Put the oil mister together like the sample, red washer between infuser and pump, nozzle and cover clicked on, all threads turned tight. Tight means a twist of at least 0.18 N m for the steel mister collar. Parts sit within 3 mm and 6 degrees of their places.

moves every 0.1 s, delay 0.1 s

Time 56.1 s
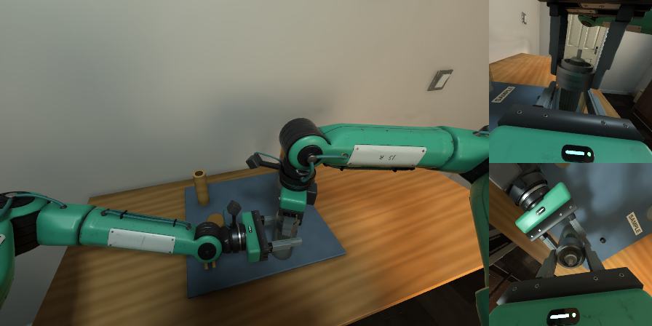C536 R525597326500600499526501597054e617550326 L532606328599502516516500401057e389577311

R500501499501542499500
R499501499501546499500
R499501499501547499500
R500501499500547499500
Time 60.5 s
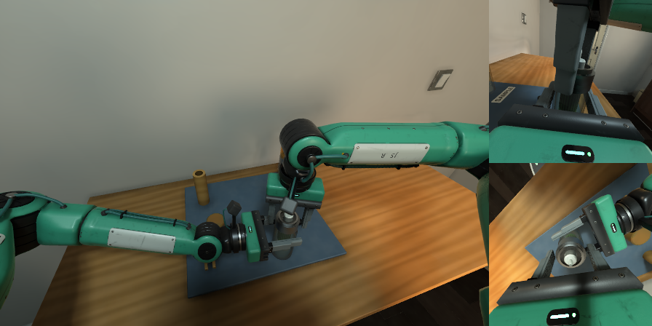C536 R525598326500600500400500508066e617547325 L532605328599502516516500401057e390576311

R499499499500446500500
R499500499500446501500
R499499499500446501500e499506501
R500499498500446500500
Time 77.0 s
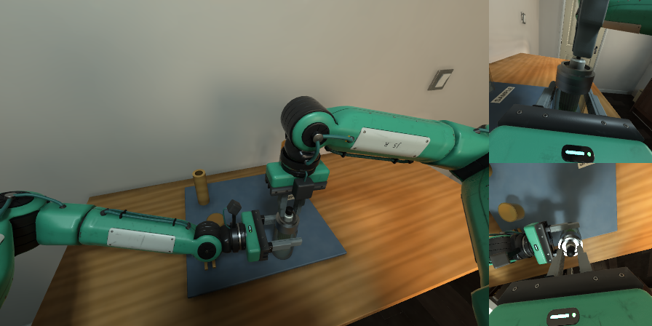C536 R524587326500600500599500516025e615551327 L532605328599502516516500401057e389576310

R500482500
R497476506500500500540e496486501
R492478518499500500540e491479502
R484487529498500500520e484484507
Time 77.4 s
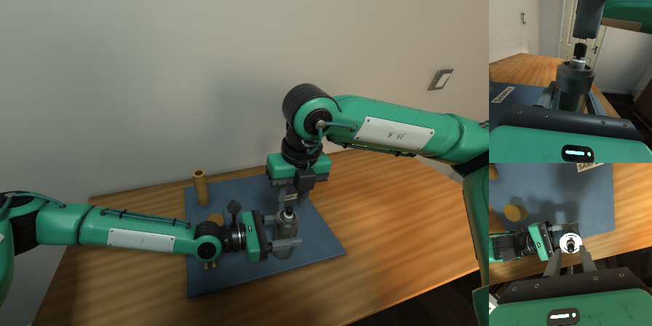C536 R524581327500600500599500517047e614548328 L532605328599502516516500401057e389576311

R475498537498500499500e474496515
R468509538498500499500e467504519
R463517534498500499500
R459522526498500500500
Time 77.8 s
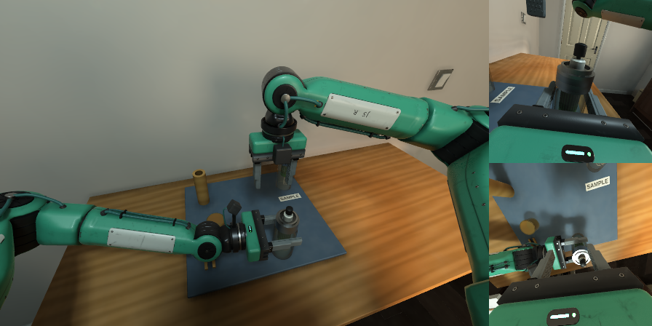C536 R516579340500600497599500517067e604544333 L532605328599502516516500401057e389577311

R456525518498500500500
R455528511498500500500
R455530503498500500500
R456532495498500500500
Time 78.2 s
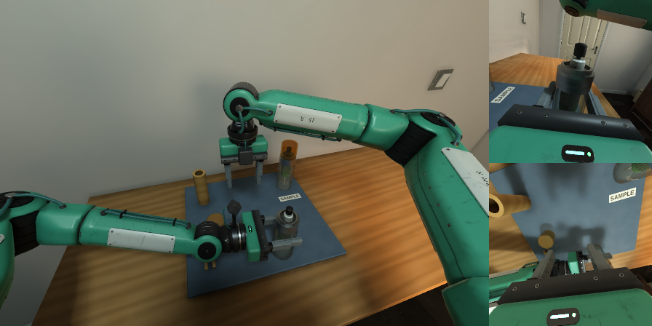C536 R496590351501600491599500516067e586549340 L532605327599502516516500401057e390577310

R460534489
R469533486499500500500e470516505
R482527487e484511502
R493518491e493510501
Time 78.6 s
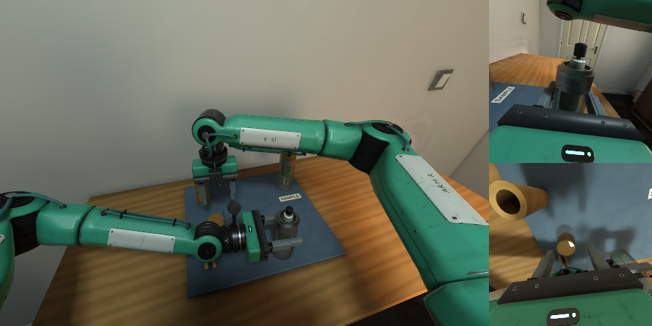C536 R480605348502599488599500516067e571557344 L532605327599502516516500401057e390577310

R498507495e498508501
Re498500500
hold
hold
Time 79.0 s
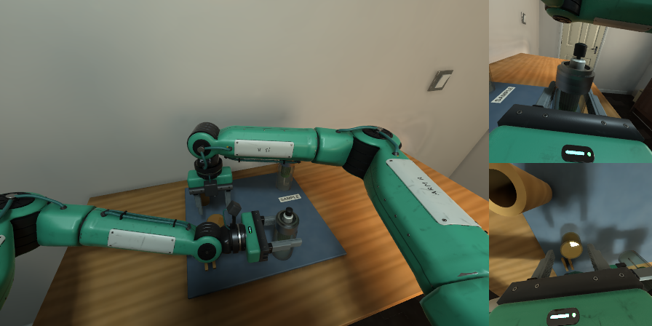C536 R478610346502599488599500516067e569559344 L532606327599502516516500401057e390577310

R501506494
R502514490
R501520490
R501521492
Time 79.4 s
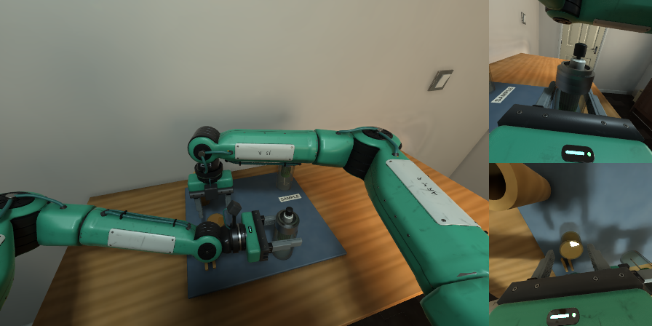C536 R478613344502599488599500516067e570560344 L532605327599502516516500401057e390577310

R501520493
R501517495
R500509497
hold
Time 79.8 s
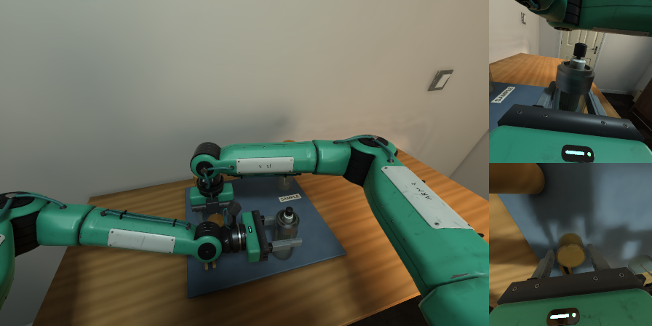C536 R478622342502599488599500516067e570565344 L532605327599502516516500401057e390577310

hold
hold
R501499499500500500479
hold
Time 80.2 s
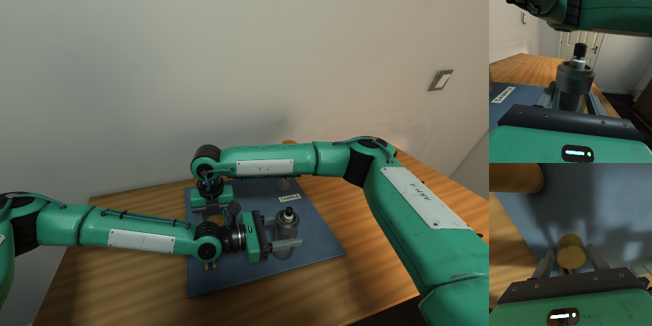C536 R478623342502599488599500516065e570565344 L532605327599502516516500401057e390577310

R500499499
hold
R500493500
R500484503
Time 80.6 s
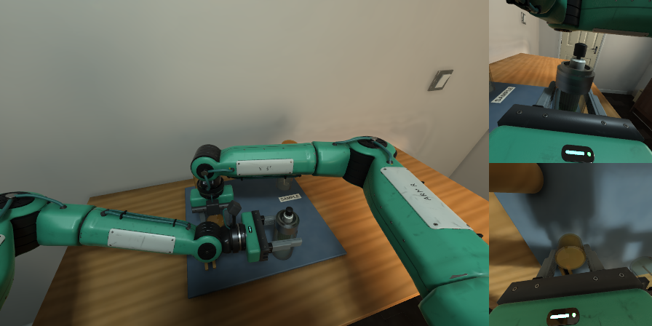C536 R478623342502599488599500516053e570565344 L532605327599502516516500401057e390577310

R501472507500500500490
R504460510
R509452511
R514450510
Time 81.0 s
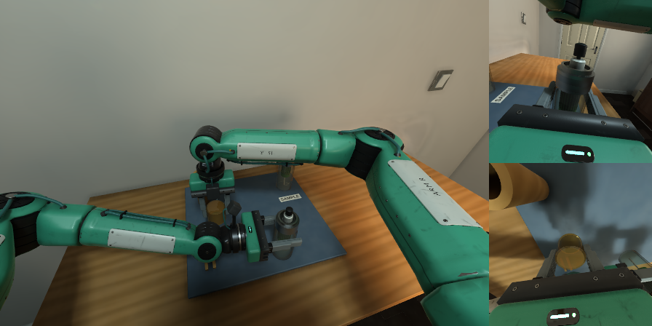C536 R479612345502599488599500516053e571560344 L532605327599502516516500401057e390577310

R521452506
R527455502
R532459497
R536462492e532474489
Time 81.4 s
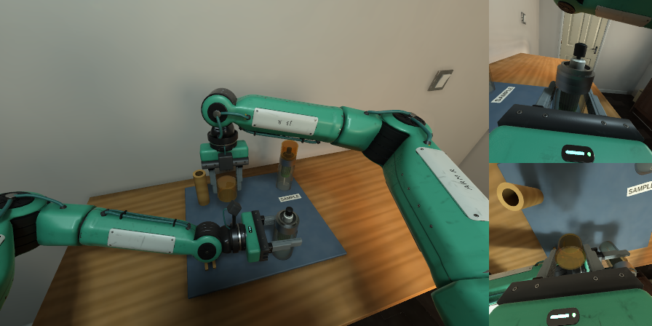C536 R489589348501599488599501516053e578550342 L532606327599502516516500401057e390577310

R539467486499500499500e536469485
R540471481e537478484
R541476476e538490484
R541482472e538496483 L501499498500500499500
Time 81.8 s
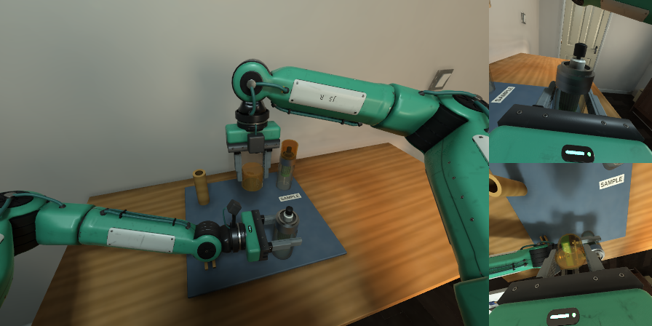C536 R506575342502599488599500517053e594538336 L532605327599502516516500401057e389576310

R538490469e536500483
R533499468e532504484
R525510473499500500500e526508487
R514522483
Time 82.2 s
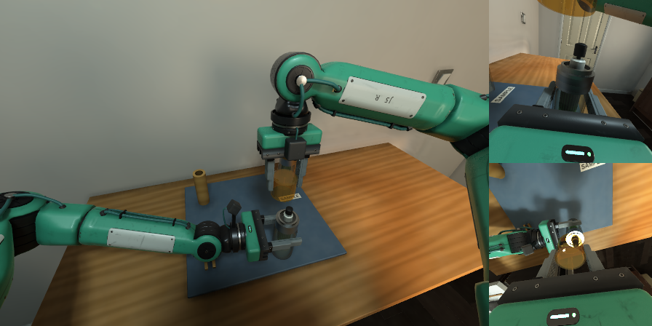C536 R522572329502599489599500517053e610538329 L532605328599502516516500401057e389577310

R505528491
R501525496
R499517498
R499507499
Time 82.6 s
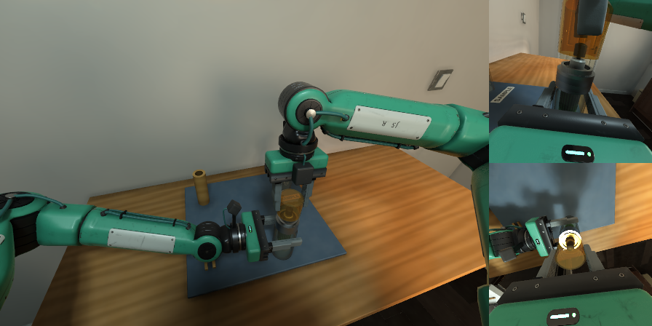C536 R525583326502599487599500516053e615544327 L532605328599502516516500401057e389577310

hold
hold
R500500498
R500502497
R500503497
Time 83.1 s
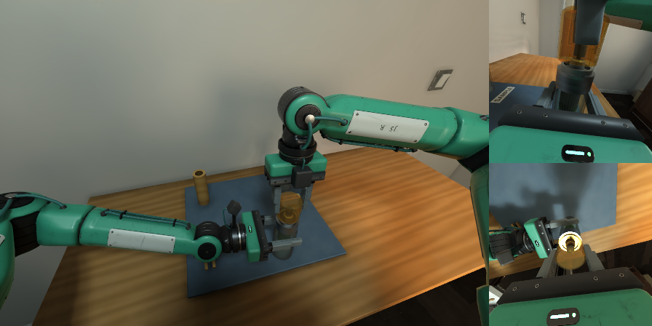C536 R525585326502599488599500516053e615545327 L532605328599502516516500401057e389577310

R500502498
R500503499
R500503499
R500502498
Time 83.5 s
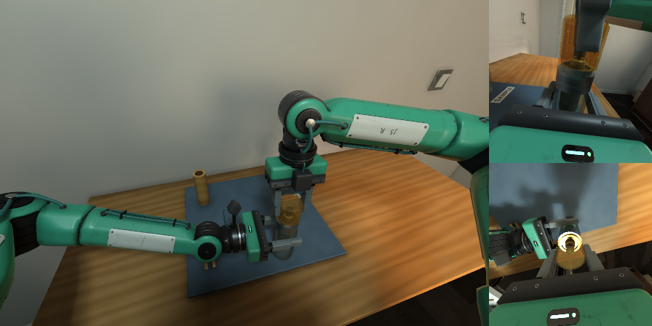C536 R525586326502599488599500516053e615546327 L532605328599502516516500401057e389577311

hold
R499499499
hold
hold
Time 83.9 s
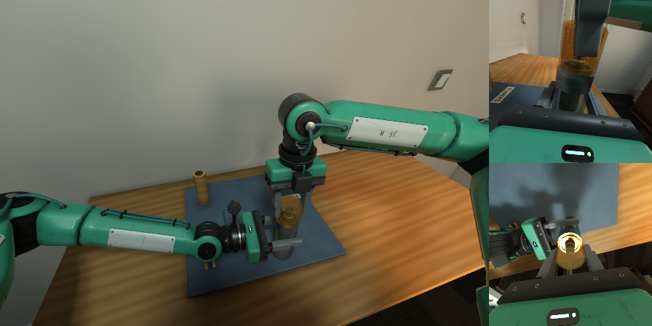C536 R525587325502599488599500516053e615546327 L532605328599502516516500401057e389577311

R500502499
R500505499
R500508499
R499512499
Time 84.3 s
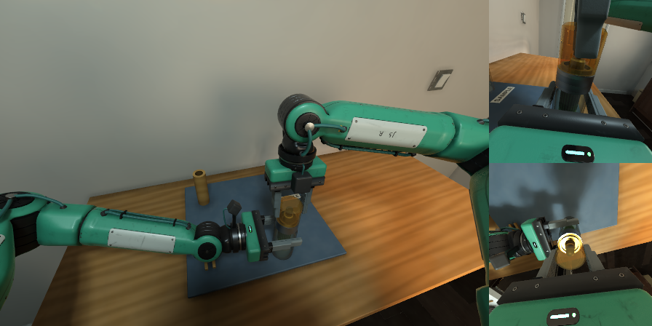C536 R525587326502599488599500516053e615546327 L532605328599502516516500401057e389577311

R499512499
hold
hold
R499508499
R499503499e500500500
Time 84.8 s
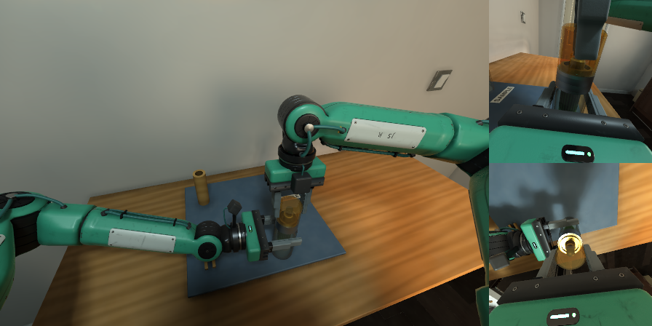C535 R525588326502599488599500516053e615547327 L532606328599502516516500401057e389577311

R499500499e499498500
R499497498e499497500
R499496498
hold
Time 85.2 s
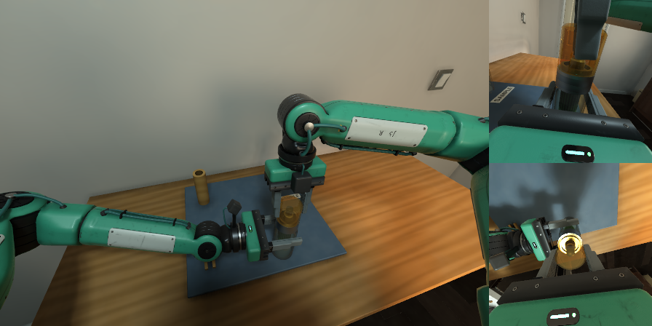C536 R525587325502599488599500516053e615545327 L532605328599502516516500401057e389577310

hold
R499499498500500500500 L500499498500500500500
hold
hold
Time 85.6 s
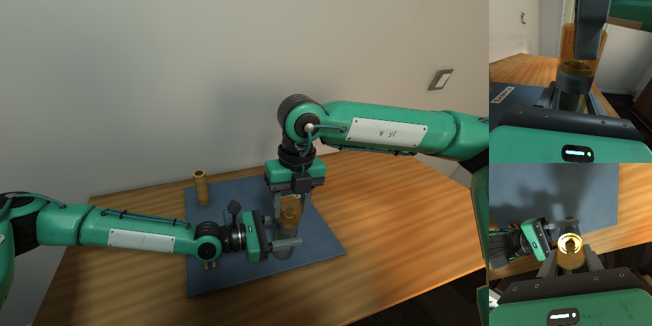C536 R525587325502599488599500516053e615545327 L532605327599502516516500401057e389577310

hold
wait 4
R499499499500500500512 L500499498500500500519
hold
hold
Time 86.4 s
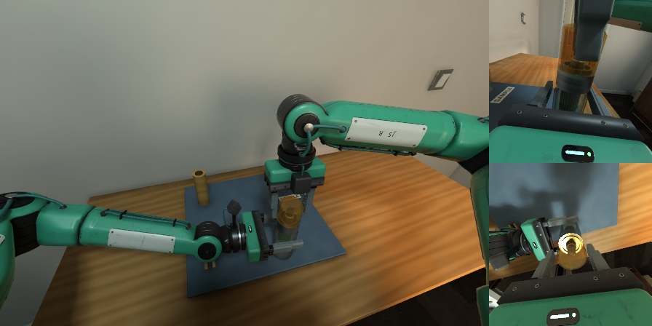C536 R525587325502599488599500516065e615545327 L532605327599502516516500401076e389577310

hold
hold
Le496517494
Le493530489
Le494536486
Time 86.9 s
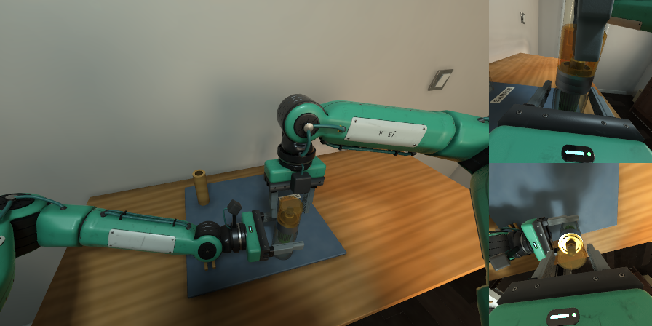C536 R525587325502599488599500516065e615545327 L532605327599502515515500401076e389579310

Le496534486
R500499498 Le498530487
Le499523490
R500494499 L496498496
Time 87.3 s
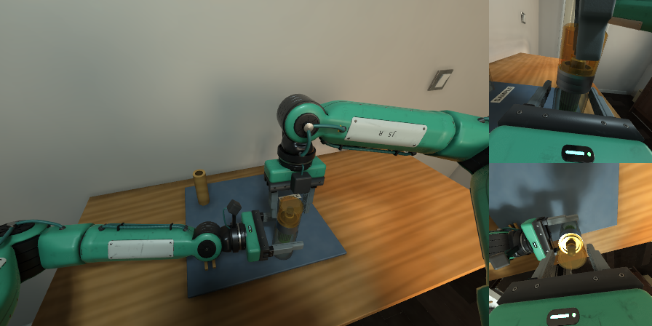C536 R525587325502599488599500516065e615545327 L532605328599502515515500401076e387593304

R500484499 L486498495
R499472498 L473498494
R498461498500500500500 L460499491
R500455494e497479497 L456493490
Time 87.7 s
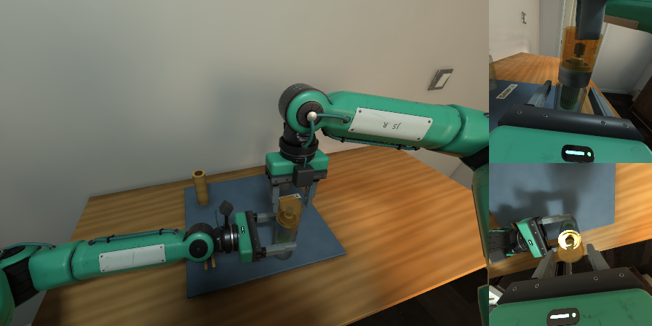C536 R525581325502599488599500516065e614543326 L526605327599502516516500401076e381605294

R504454488e500477494 L460484491
R508457482e504472489 L471479493
R510462478e507469484 L482480496
R509469478e507477486 L490485498
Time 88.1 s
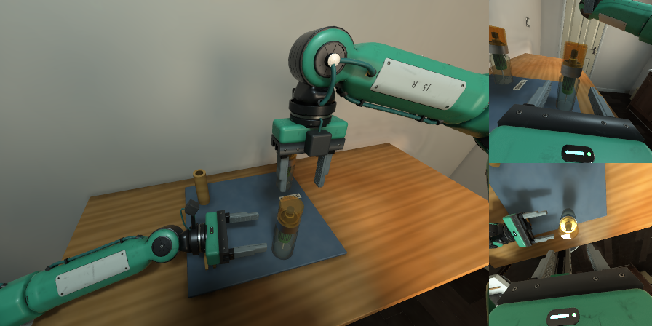C536 R527562321502599488599500517065e615532323 L509600324599502516516500401076e370610279

R506478483e504488492
R504487490
hold
hold
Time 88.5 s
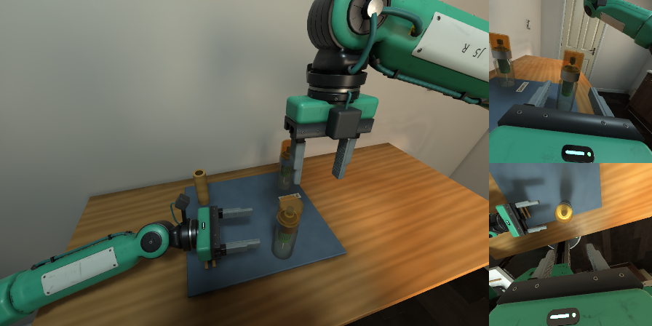C536 R529552314502599488599500517065e617524319 L506596324599502515515500401076e368608278

L500499498
hold
hold
hold
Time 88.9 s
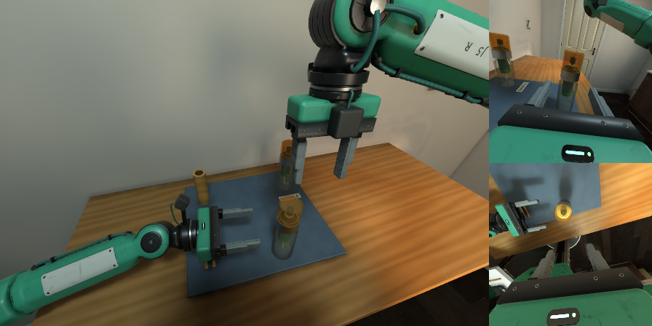C536 R530552314502599488599500517065e617524319 L506596323599502516516500401076e368608278

R500499499
hold
hold
hold
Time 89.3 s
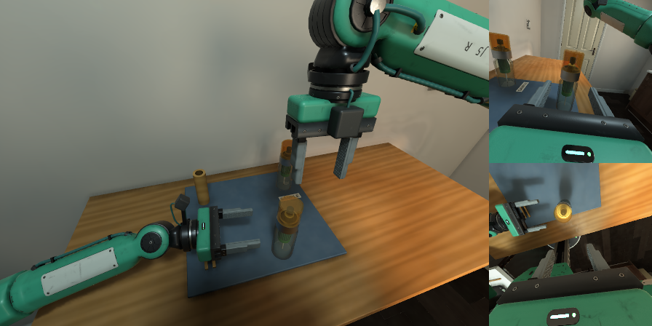C536 R530552314502599488599500517065e617524319 L506596323599502516516500401076e368608278

hold
hold
hold
hold
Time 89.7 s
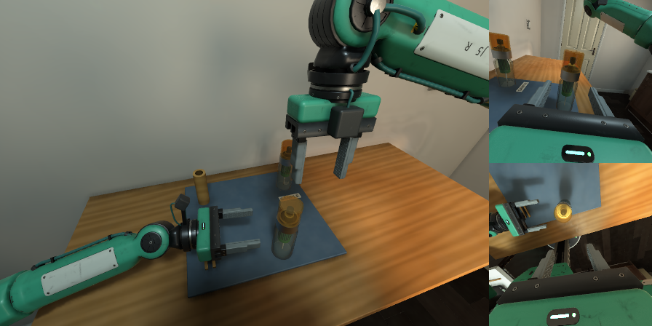C536 R530552314502599488599500517065e617524319 L506596323599502516516500401076e368608278

done
